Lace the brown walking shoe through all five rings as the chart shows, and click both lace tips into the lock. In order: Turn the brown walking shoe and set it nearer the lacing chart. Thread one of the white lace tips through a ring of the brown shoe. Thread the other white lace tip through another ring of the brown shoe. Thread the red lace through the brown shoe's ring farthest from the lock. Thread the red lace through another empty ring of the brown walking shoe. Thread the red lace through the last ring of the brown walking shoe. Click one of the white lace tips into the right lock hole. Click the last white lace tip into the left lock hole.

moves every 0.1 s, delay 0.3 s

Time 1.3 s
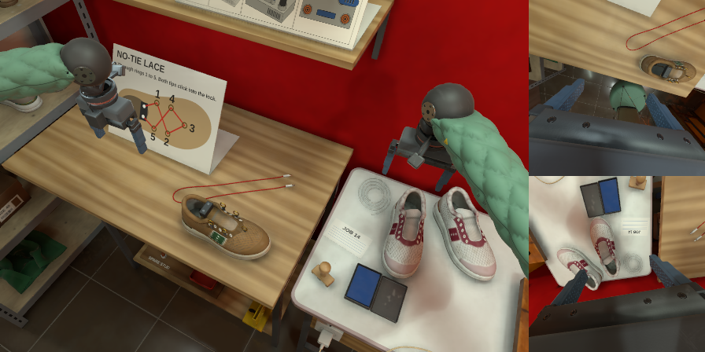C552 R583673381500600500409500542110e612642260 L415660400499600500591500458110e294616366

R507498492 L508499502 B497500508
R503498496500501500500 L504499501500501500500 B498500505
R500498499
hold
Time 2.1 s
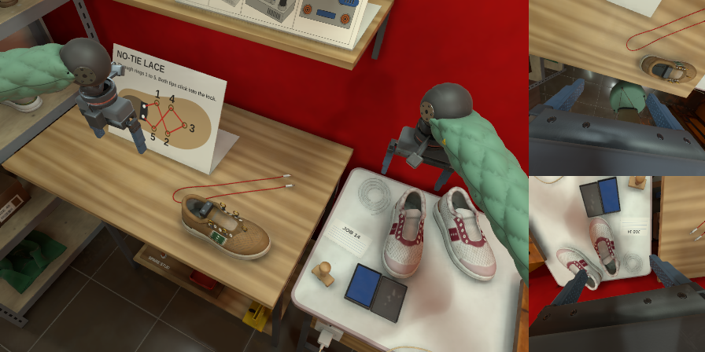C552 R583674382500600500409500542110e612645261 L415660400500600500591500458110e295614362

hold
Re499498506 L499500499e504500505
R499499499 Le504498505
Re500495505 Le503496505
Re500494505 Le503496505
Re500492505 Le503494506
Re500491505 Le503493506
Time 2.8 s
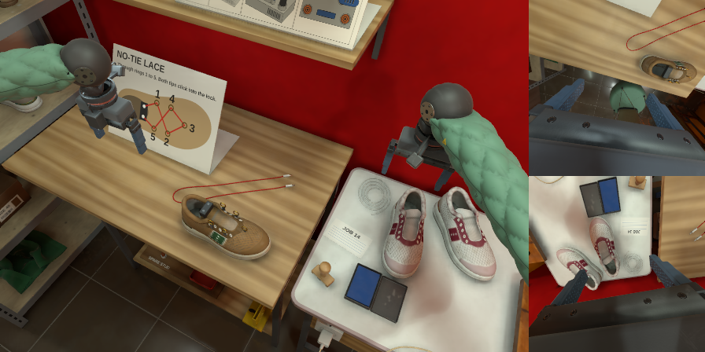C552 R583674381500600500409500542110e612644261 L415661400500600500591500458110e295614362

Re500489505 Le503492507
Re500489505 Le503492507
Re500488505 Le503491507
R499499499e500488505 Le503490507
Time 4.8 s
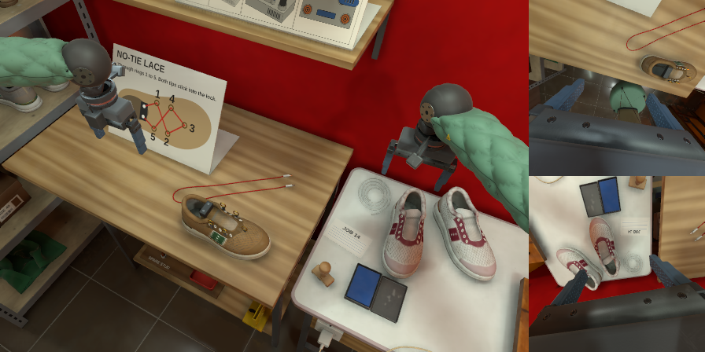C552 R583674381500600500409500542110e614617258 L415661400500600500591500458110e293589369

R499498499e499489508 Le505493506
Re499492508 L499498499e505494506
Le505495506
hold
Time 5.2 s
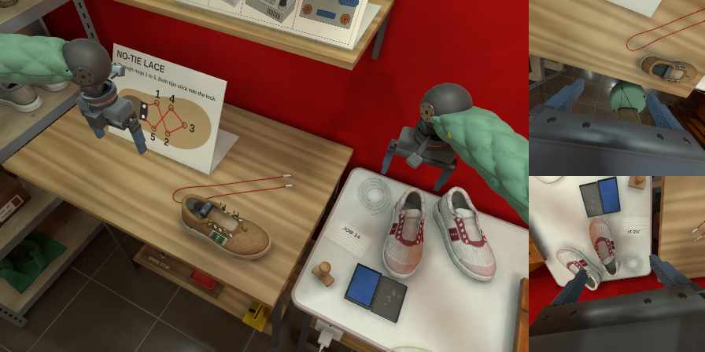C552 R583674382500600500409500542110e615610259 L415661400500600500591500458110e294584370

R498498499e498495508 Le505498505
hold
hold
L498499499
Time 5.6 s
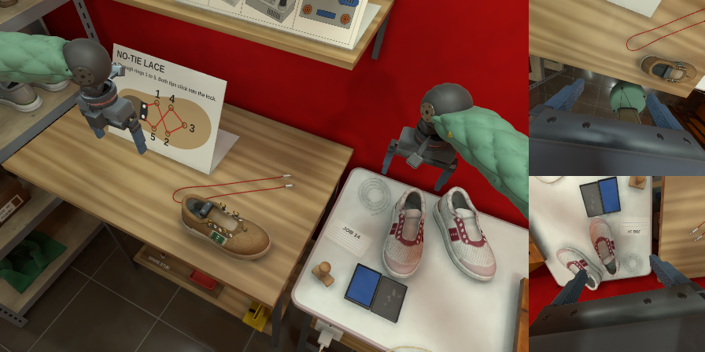C552 R583674381500600500409500542110e615607259 L415661400500600500591500458110e294581371

hold
hold
hold
R497499496501509500460 L506503497499506500500
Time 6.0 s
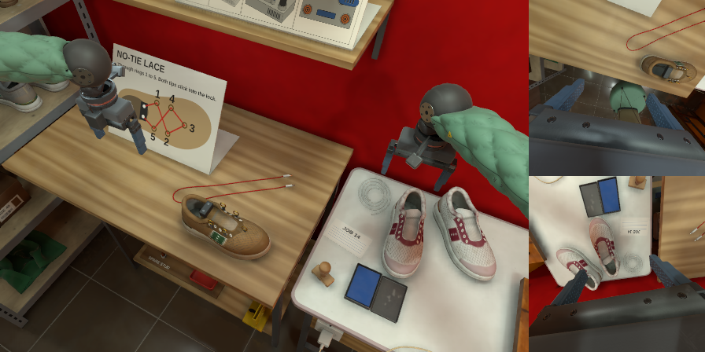C552 R583674382500600500409500542110e615606259 L415661400500600500591500458110e294580371

R495500493501520499460 L514509494498512501500
R494502488502533498460 L524517490497520502500
R492503486502542498460e501500496 L531521487496527503500e543506526
R491505483502549498460e501499495 L536525485495531504500
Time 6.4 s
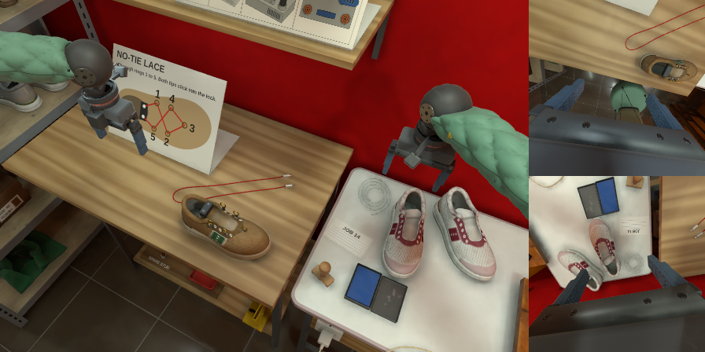C552 R582674381500600500413500549093e615607258 L417662399499600499588500453110e295581372

R490504482502551497469e500500499 L537526485496532505500
R490505481501552497500e500501500 L536527485497532505500
R489503481501553497500 L537527485497533505500
R489503481500552497500 L536525487497532506500
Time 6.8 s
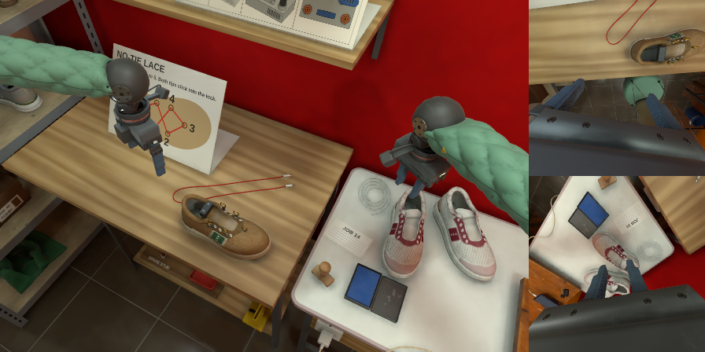C552 R580676375504600502457500590025e616607254 L430671394493600494565500424110e310582381

R489504480499553497500 L535525488498534507500e562514519
R489505479498555497500 L534524488499536507500e563511515
R489505478497556497500 L532523489501537507500e561508511
R487505478497556497500 L529522491502537507500e556509508
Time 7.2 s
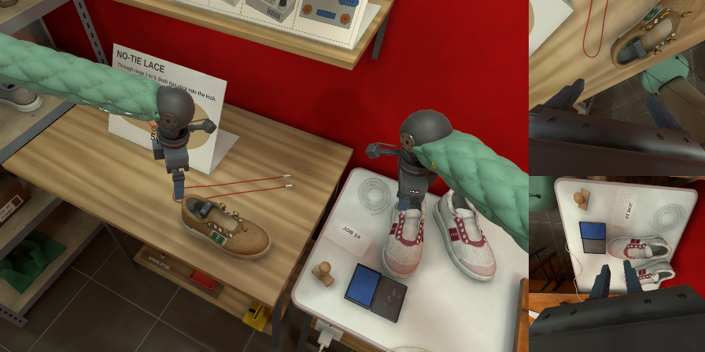C552 R576679368508600498529500596025e616608251 L445683389482598496523500403110e332587390

R486504479497556498500 L522522494501530505500e545513506
R486505479496557499500 L513525496501520503500e530516505
R485505479496557500500 L504524499501510501500e518517504
R484505479496559500500 L498520501e510515503
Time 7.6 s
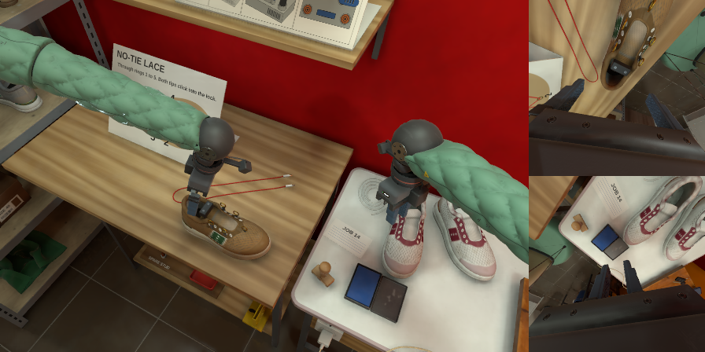C552 R571682359507599488589500545025e616609250 L459693385472596509470500404110e356589395

R484505479496561501500 L496512501
R485505479496561502500e502508480 L497505500
R486506481497558503500e502506475
R487505484498553503500
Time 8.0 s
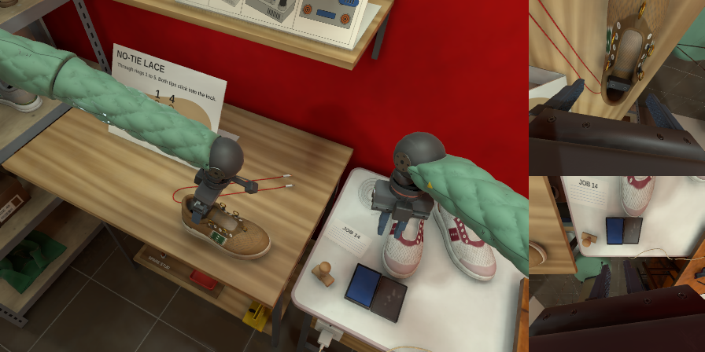C552 R566685351493598482594500465025e617610246 L461702385472595513458500409110e364594396

R489503488499541502500
R492501491499529502500
R495500495499518501500 L498499500
R497499498500508501500
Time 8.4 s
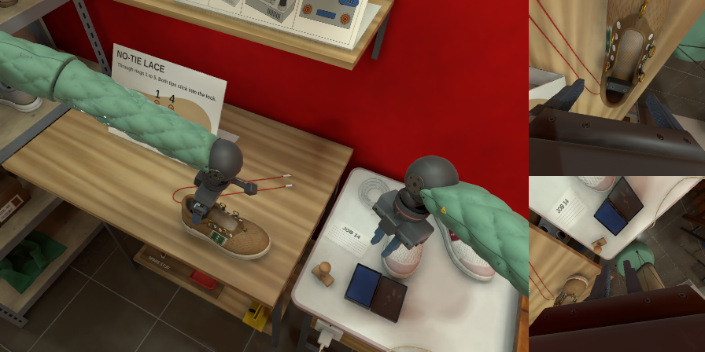C552 R561687344478597490541500409025e618614234 L461703385472595513458500409110e364595396

hold
L499499499
R499498499
hold
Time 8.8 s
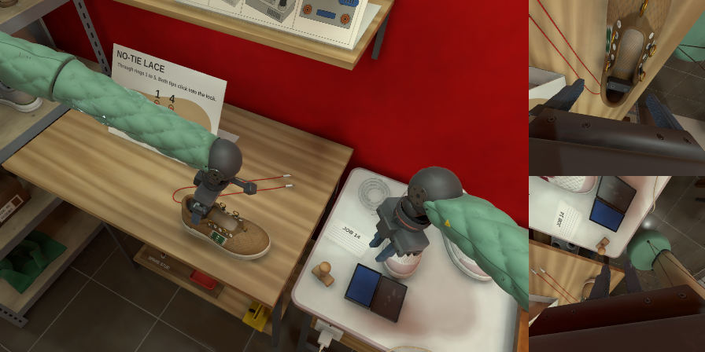C552 R559688342474597495520500402025e618616228 L460703385472595513459500409110e363595396

hold
R498497499 L498497499
R498496498 L498497498
hold
R498498499 L498499499
hold
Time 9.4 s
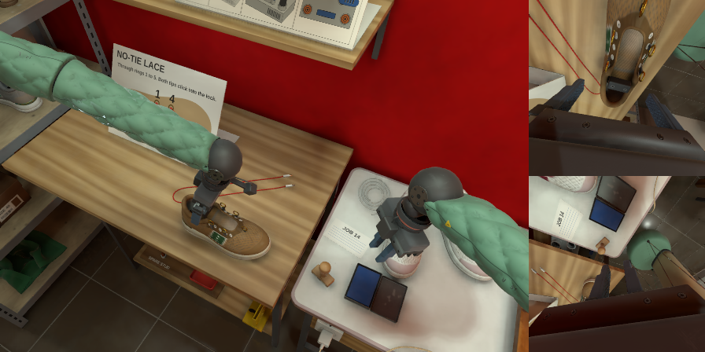C552 R559688342474597495520500402025e618616228 L460703385472595513458500409110e363595396

hold
hold
R499498499
hold
hold
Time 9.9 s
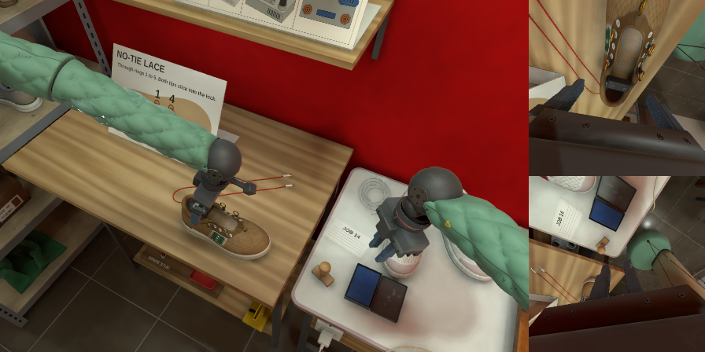C552 R559688342474597495520500402025e618616227 L460703385472595513459500409110e363595396

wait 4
L496503501500504500500
L493508502500507500500
L491516503
L491521503
L491524503
L491524503e505516502
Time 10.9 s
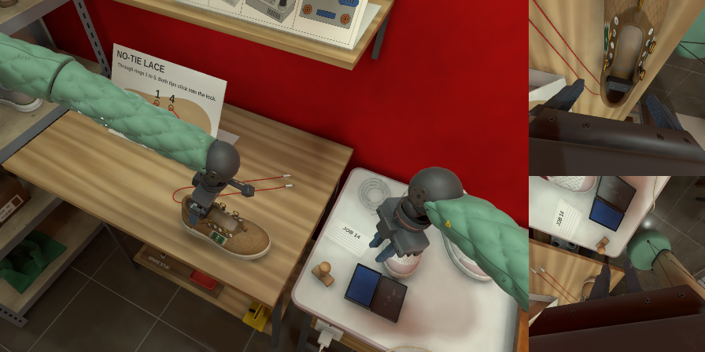C552 R559688342474597495520500402025e618616227 L459705385473595514454500411110e362596396

L493520503
L495513502
hold
L498501499
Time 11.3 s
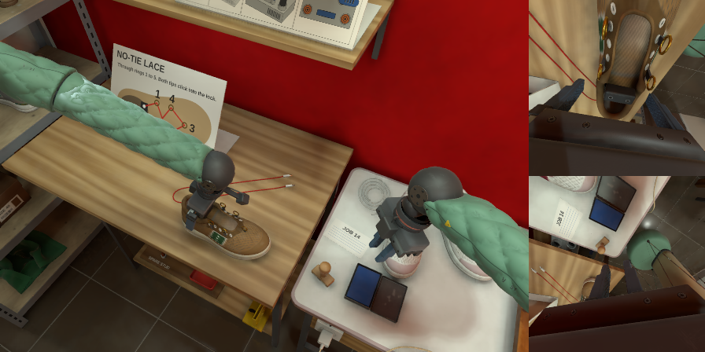C552 R559688342474597495520500402025e618616227 L456715387473595514453500412110e361602397

hold
L499499499500500500495
hold
L499499499500500500495
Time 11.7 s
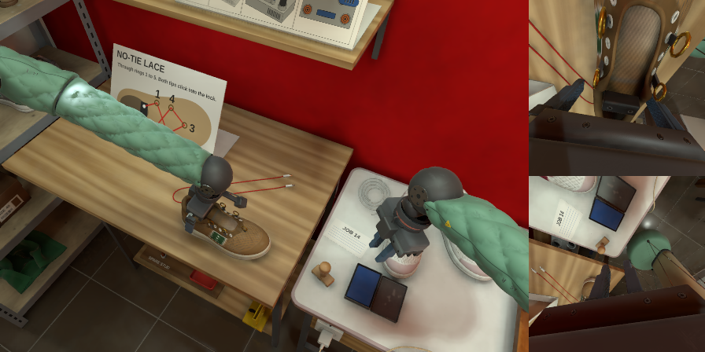C552 R559688342474597495520500402025e618616227 L455718388473595514453500412110e361603397

L499499499
L499499499500500500495
hold
L499498499500500500495
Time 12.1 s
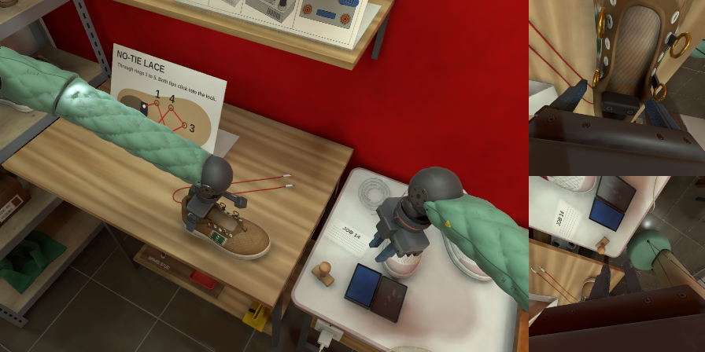C552 R559688342474597495520500402025e618616227 L455719388473595514453500412100e361603397

hold
L499498500500500500495
L499499500
L499499499501500500495
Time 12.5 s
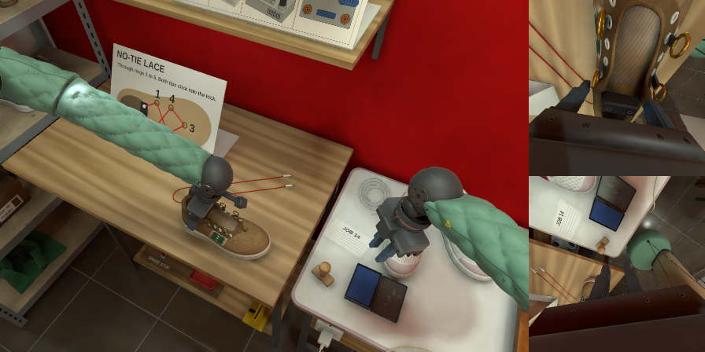C552 R559688342474597495520500402025e618616227 L455718388473595514453500412090e361604397

hold
L499499499500500500495
hold
L499499500500500499495
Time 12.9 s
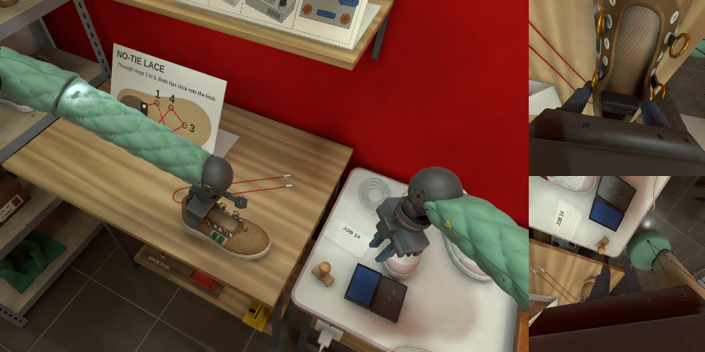C552 R559688342474597495520500402025e618616227 L455718388472595515453500412080e361603397

hold
hold
hold
L497492499500500500500
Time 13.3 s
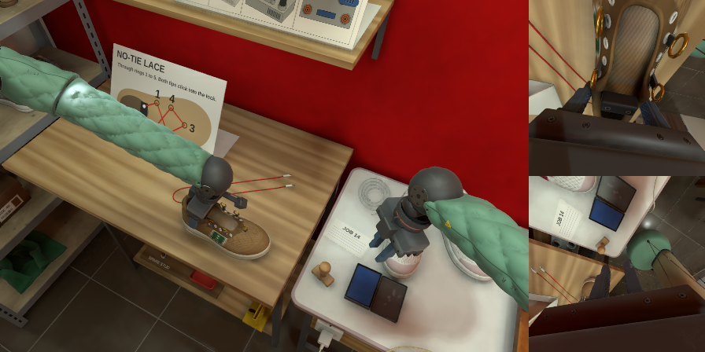C552 R559688342474597495520500402025e618616227 L455718388473595515453500412078e361603397

L492486498
L481486496
L468491494500499500500
L460496493500498500500e469497497
L457497494500498500500e466497496
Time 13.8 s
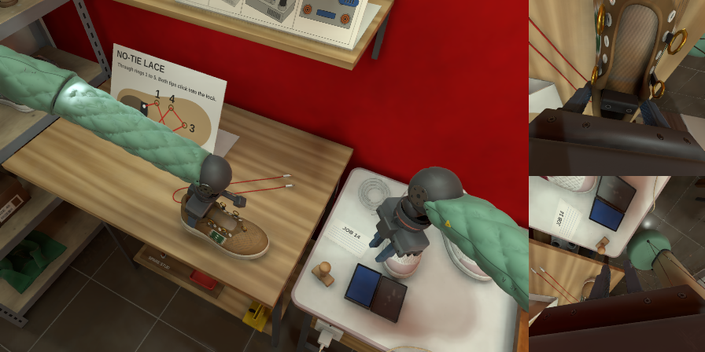C552 R559688342474597495520500402025e618616227 L454716387473595515453500412078e359602397

L457498497500498500500e463498495
L456498501500498500500e462499493
L456498505500497500500e462499491
L458498508500496500500e463499490
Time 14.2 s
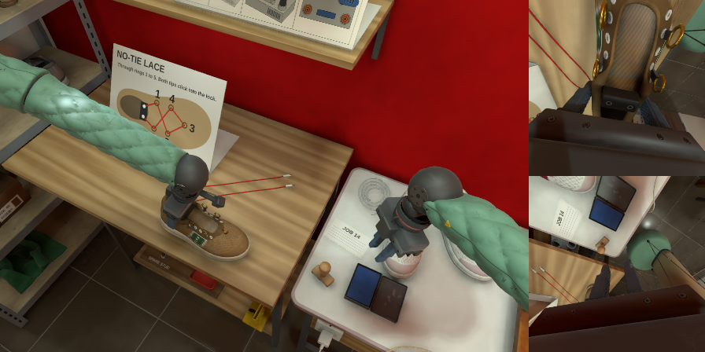C552 R558687342474597495520500402025e618616227 L439715385472595514455500411078e346600396

L458498510500496500500e463500489
L459498511500497500500e460511488
L458498512500497500500e453520485
L458499513500496500500
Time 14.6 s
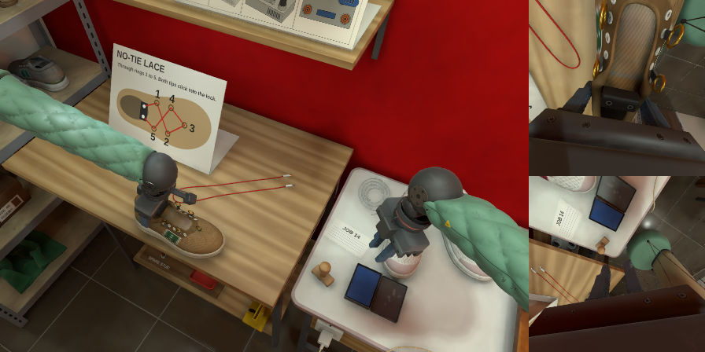C552 R559688342474597495520500402025e618616227 L422715387472595513459500409078e328598392

L458498512500496500500
L459497512500496501500
L461498510500494501500e464515482
L461498509500490500500e464521480
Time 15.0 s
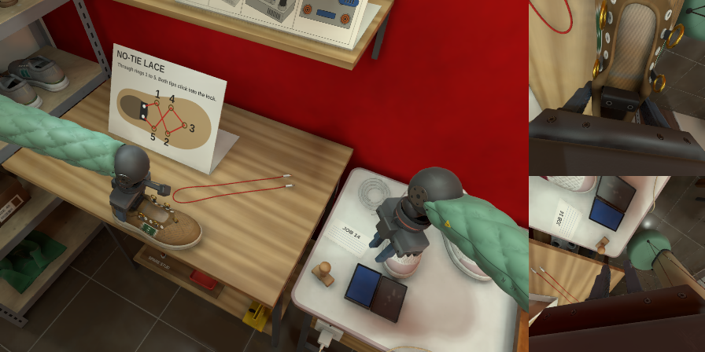C552 R559688342474597495520500402025e618616227 L405715392472595511463500407078e308603385

L463499506500483500500e469514482
L465499505500476500500e477507485
L470498503500472501500e482507488
L474499502500470501500e486507490
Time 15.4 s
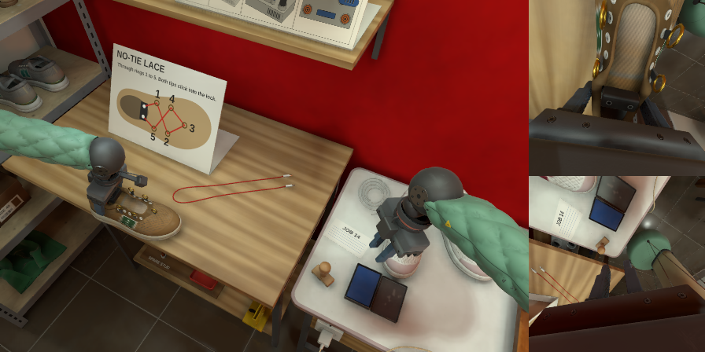C552 R559688342474597495520500402025e618616227 L389715397471595509471500404078e292608376

L482499501500470500500e492504494
L490498501500470500500
L501498501500471500500
L509499500500471500500
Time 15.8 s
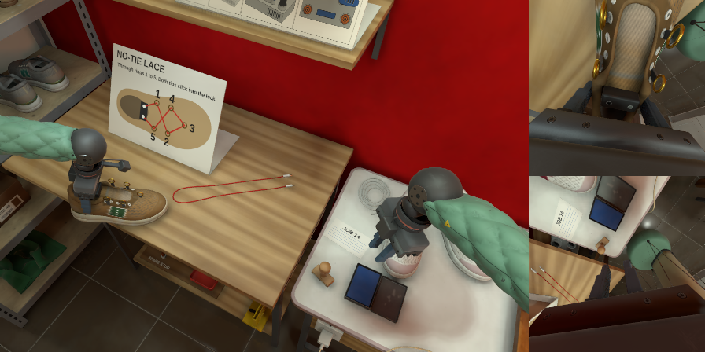C552 R559688342474597495520500402025e618616227 L376715399469595497509500400078e282610369

L518498500500470500500e515504512
L524498501500470500500e520503515
L528498502500472500500e519504515
L527498501500474499500e518507513
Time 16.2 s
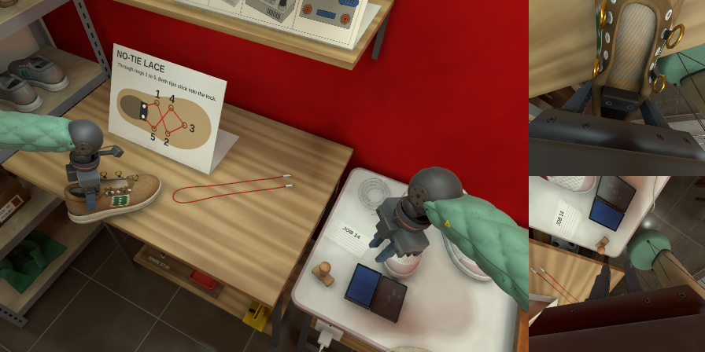C552 R559688342474597495520500402025e618616227 L375715399473595485549500413078e281612369

L521499500500479499500e515503511
L514502500500485499500e511504508
L507506500500492500500
L503511499500497500532
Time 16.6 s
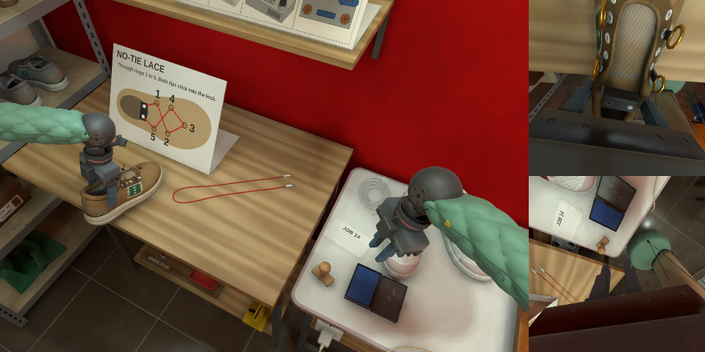C552 R559688342474597495520500402025e618616227 L386715400481595475580500440078e287613373

L501507500
hold
hold
hold
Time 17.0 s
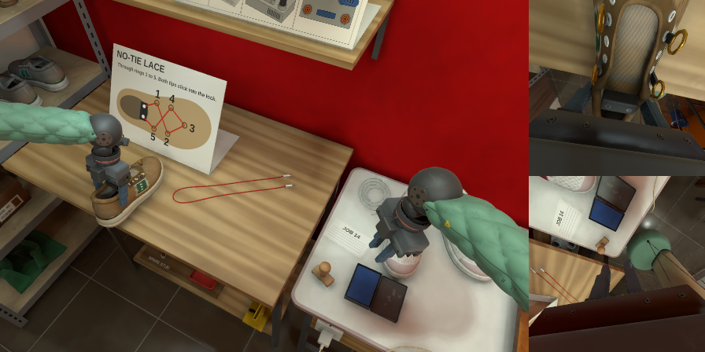C552 R559688342474597495520500402025e618616227 L391718400485595473588500452084e289615375

hold
L500490501
L501480504
L503468508
L504464509
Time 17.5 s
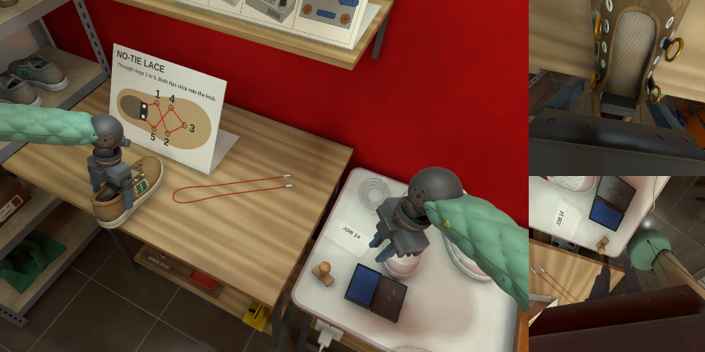C552 R559688342474597495520500402025e618616227 L391718400485595473588500452110e290615376

L504468508e506486503
L503477505
L501488503
L499495501
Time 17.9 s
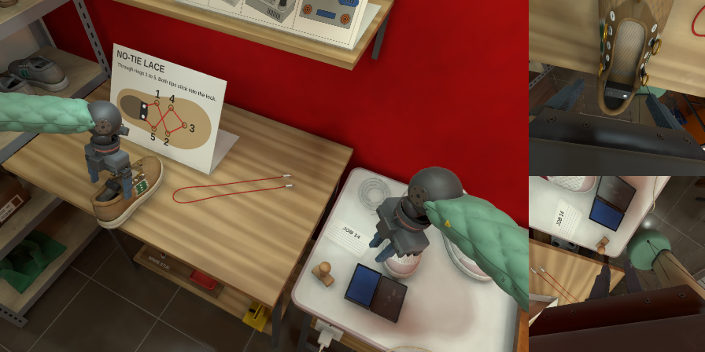C552 R559688342474597495520500402025e618616227 L392708403485595473588500452110e289611375

hold
hold
hold
hold
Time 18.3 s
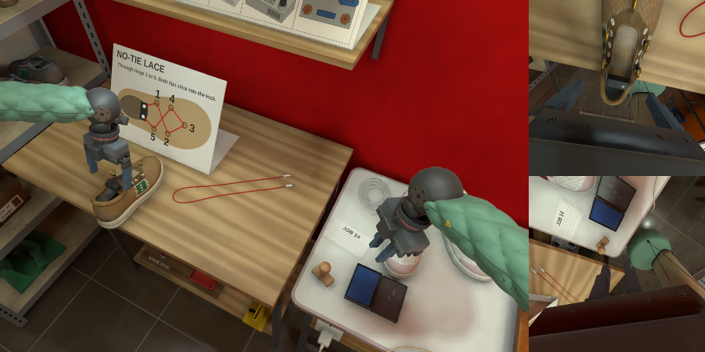C552 R559688342474597495520500402025e618616227 L393702405485595473588500452110e290608375

hold
L506499501501493499495
L515499504502486499500
L525499507504478499500
L533499510505471499495e518503512
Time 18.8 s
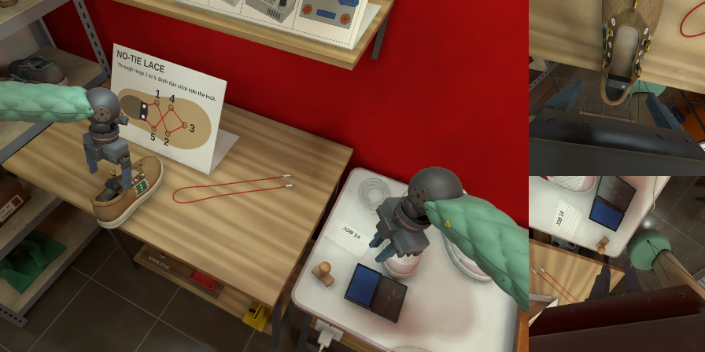C552 R559688342474597495520500402025e618616227 L393702405485595473588500453110e290608375

L541499512505464499500e524502515
L544499513506460499495e528499516
L547500514507458500500e531498517
L548501513507459500495e536497518
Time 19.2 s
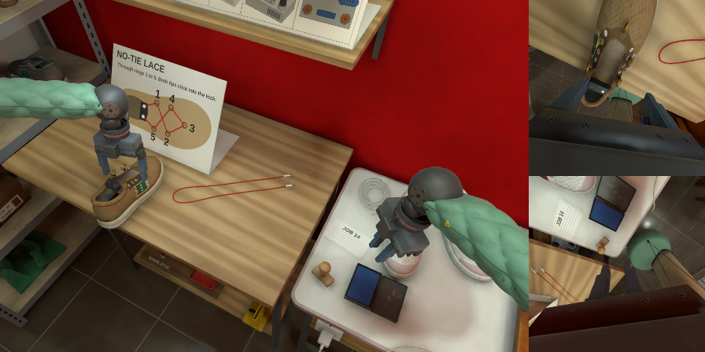C552 R559688342474597495520500402025e618616227 L405702408496597475599501486100e294609378

L552503510505466501500
L556505508504473501495
L560507506503476501500e558503523
L559508505503477501495e559501520
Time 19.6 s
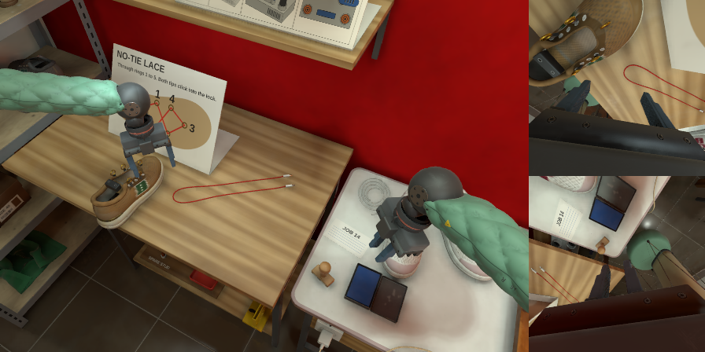C552 R559688342474597495520500402025e618616227 L425703414507598484591500542090e305607384

L559507504503478502500
L559507503503478502495
L558507504503478502500e566506513
L558508504503478502495e567506510
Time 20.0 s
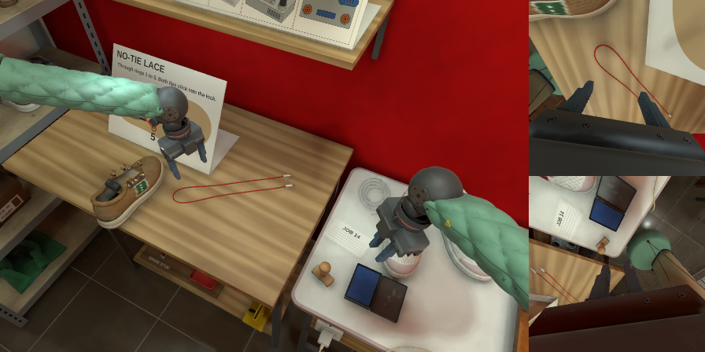C552 R559688342474597495520500402025e618616227 L450706417509599491571501571080e326606392

L559507503502478502500e569507507
L559508503502478503495e571512504
L558507504502478503500e570511500
L558507503502478503495e572514497
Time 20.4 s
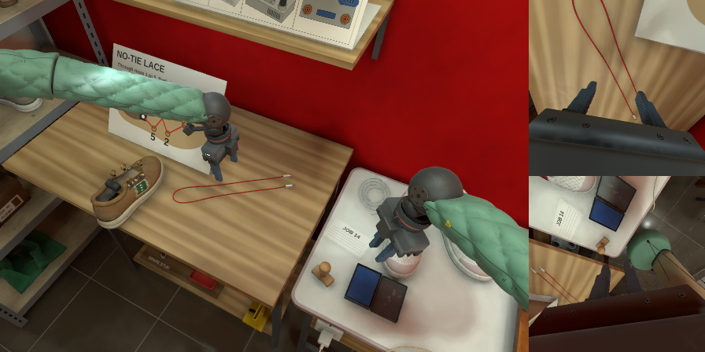C552 R559688342474597495520500402025e618616227 L474710419507600496545500589070e351607397

L548508502501480502500e562516495
L540507501501483502495e552514493
L533508501501485502500e557494488
L526516501501489501495e555492487
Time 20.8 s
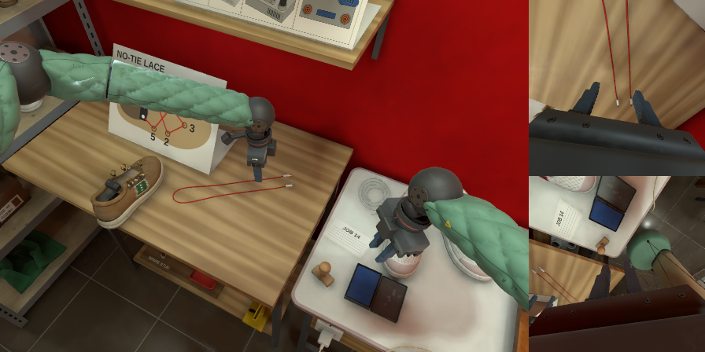C552 R559688342474597495520500402025e618616227 L498714420502600499515500599060e378610398

L519523502501494500500e541508490
L508528501500498500495e524525495
L502523501e515526497
L499511500500500499495e508516498
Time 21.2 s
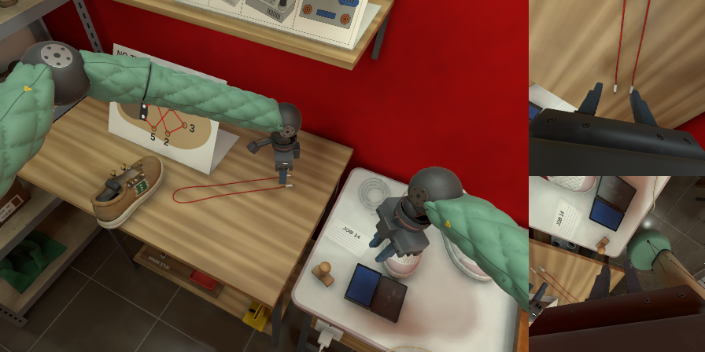C552 R559688342474597495520500402025e618616227 L512720421500600500496500600050e399607394

Le506510498
Re500499506 L498498499501500500495
L499498499
L499498499500500500495
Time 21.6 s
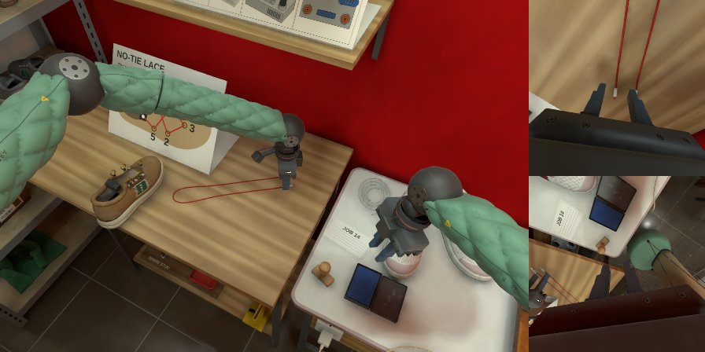C552 R559688342474597495520500402025e618616228 L513728421500600500495500600040e404613393

L498500499
L498498500500500500494
L499498500
hold
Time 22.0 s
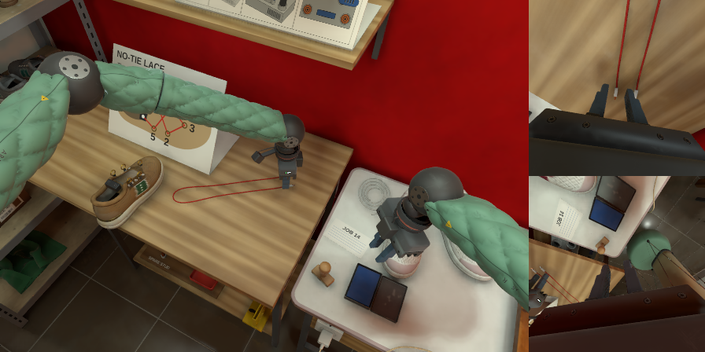C552 R559688341474597495520500402025e618615227 L513728421500600500495500600030e405612393

hold
hold
L499505496500497500500e528482489
L497510497500492500500e548462479
L498510499501491500500e546468478
